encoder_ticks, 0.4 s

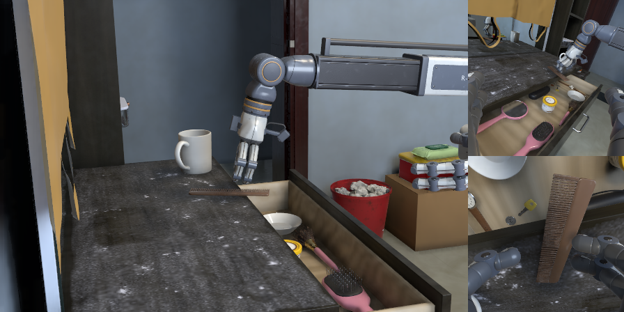R joints -2 95 223 -2 -79 -78, 757 -152 155, 27 -2 -96, 17 99 3, 50, tips 0 -34 131, 12 33 132, -12 33 132. L joints 44 89 76 86 -96 8, 558 319 305, 60 -79 -7, -78 -61 18, 126, tips 0 75 145, 12 -74 147, -12 -74 147. Torso joints 457. Camera 1069 1127 552, -22 -94 -25, -97 24 -3
2026,3130,223,2030,1145,1158,50,0,-34,131,12,33,132,-12,33,132,2544,3058,76,3025,953,2143,126,0,75,145,12,-74,147,-12,-74,147,457

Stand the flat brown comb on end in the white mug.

2006,3129,263,2046,979,1300,50,0,-34,131,12,33,132,-12,33,132,2544,3058,76,3025,953,2143,126,0,75,145,12,-74,147,-12,-74,147,457
